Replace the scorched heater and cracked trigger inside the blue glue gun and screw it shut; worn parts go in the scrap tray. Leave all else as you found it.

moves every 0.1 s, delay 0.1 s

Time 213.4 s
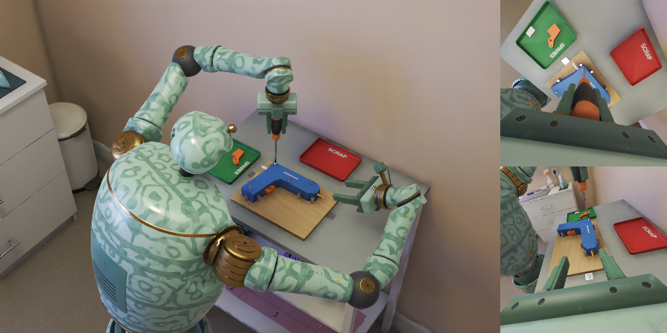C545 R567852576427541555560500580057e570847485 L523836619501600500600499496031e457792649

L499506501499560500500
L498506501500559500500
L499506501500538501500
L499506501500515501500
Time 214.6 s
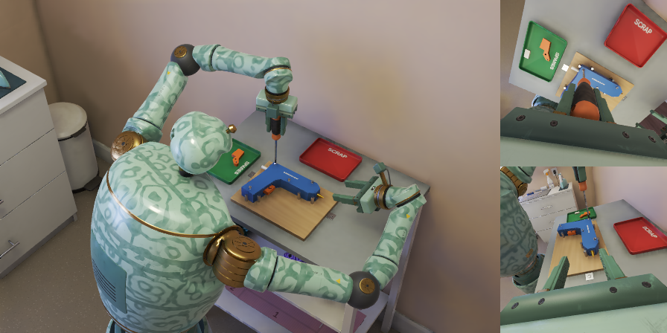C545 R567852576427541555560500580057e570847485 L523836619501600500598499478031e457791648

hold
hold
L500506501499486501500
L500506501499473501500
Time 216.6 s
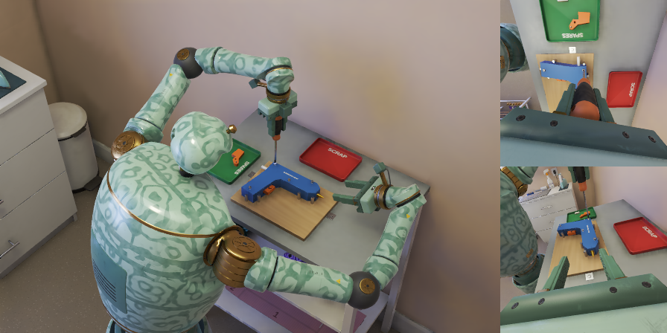C545 R567852576427541555560500580057e570847485 L523836619501600499577500564031e458795650

L500504501500476501500
L501504502500451501500
L500504502500440501500
L500504502500439501500
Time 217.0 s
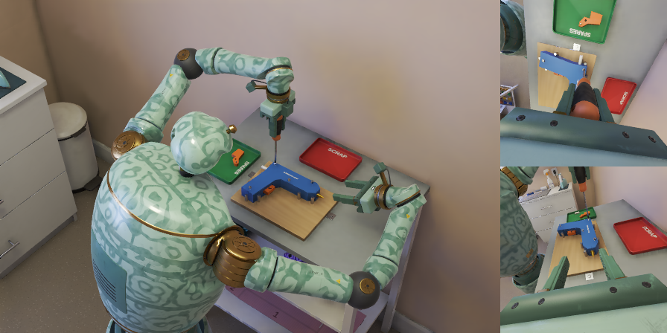C545 R567852576427541555560500580057e570847485 L524836619500600500542500591031e459796650

L500504502500439501500
L499504502500439501500
L499504501500439501500e505514503
L499504501500439501500
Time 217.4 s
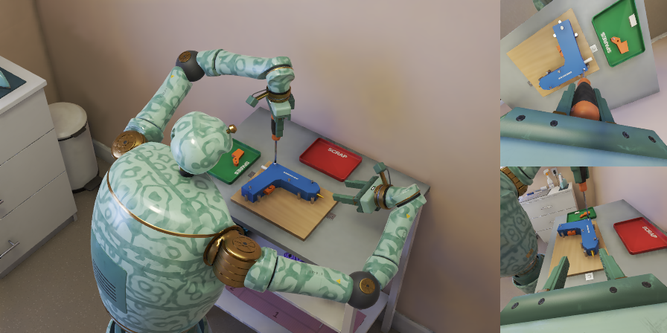C545 R567852576427541555560500580057e570847485 L523836620501600500457500590031e460800651

L499504501500439501500
L498504501500439500500
L498503501500439500500
L498503501500439500500
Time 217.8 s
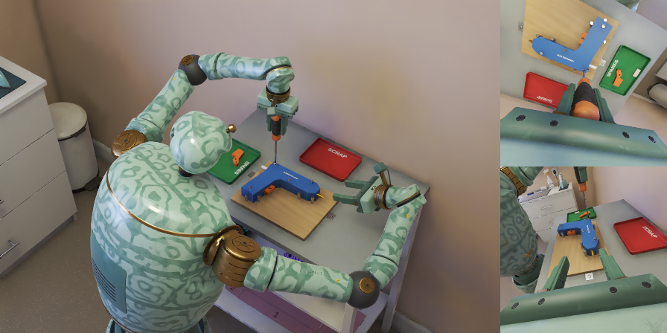C545 R567852576427541555560500580057e570847485 L523837620500600500403500525031e461804652

L499503501500439500500
L499503500500439500500
L499503500500439500500e502506501
L499503500500439500500
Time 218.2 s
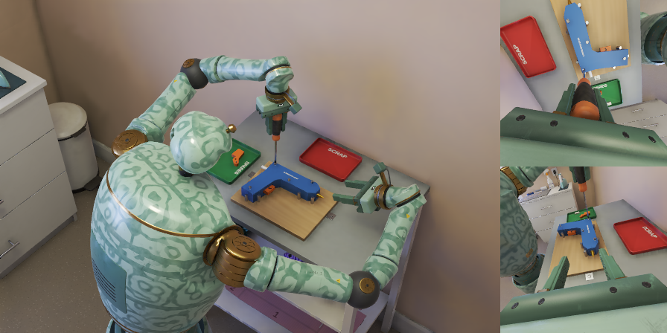C545 R567852576427541555560500580057e570847485 L522837620500600500419500441031e462807652

L500503499500439500500
L500503499500443500500
L500503500500463500500
hold
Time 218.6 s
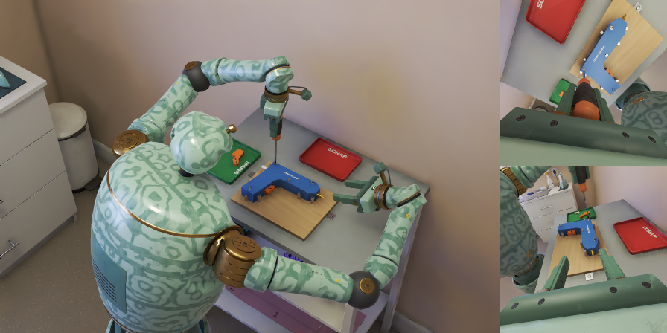C545 R567852576427541555560500580057e570847485 L522837620500600500489500401031e463810652

hold
L500503500501500499500
hold
hold
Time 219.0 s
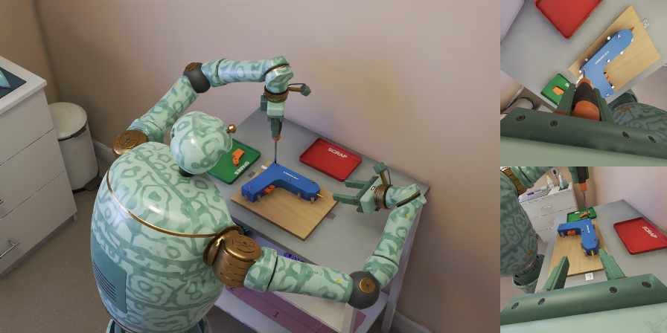C545 R567852576427541555560500580057e570847485 L522837620500600500494500400031e463810652

L501499501
L501495501
L500491500
L499489500501504500500
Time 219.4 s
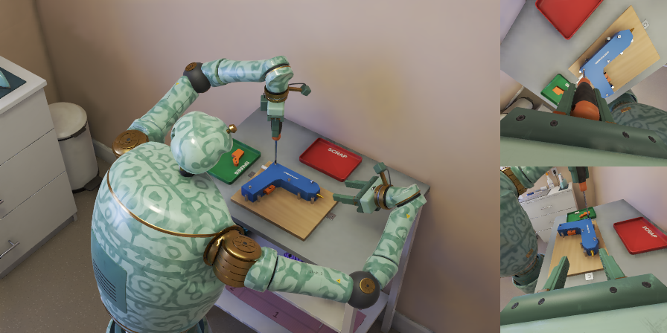C545 R567853576427540555560500580057e570847485 L522836620500600500494500400031e463809652

L499492500500523500500e495483498
L501495500500544500500
L501495499500555499500
L502494497500557499500
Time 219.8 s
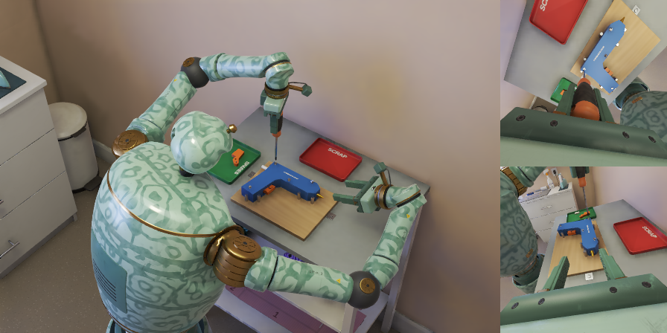C545 R567852576427541555560500580057e570847485 L522833620500600500454500411031e461802651

L503494496500557500500
L504494494500557500500
L505494492500558499500
L505495491500558499500
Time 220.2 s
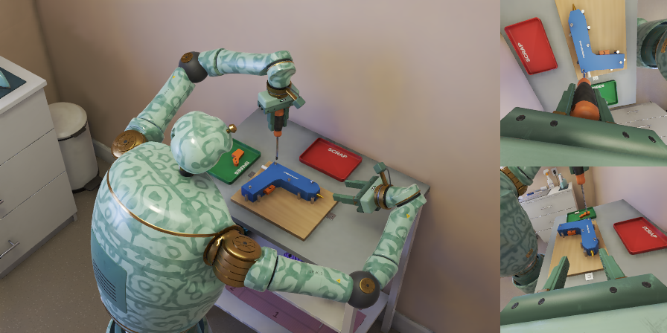C545 R567852576427540555560500580057e570847485 L524831618500600500403500474031e462796648

L505495490500557499500
L506496489500557499500
L507497488500557499500
L506498487500558499500
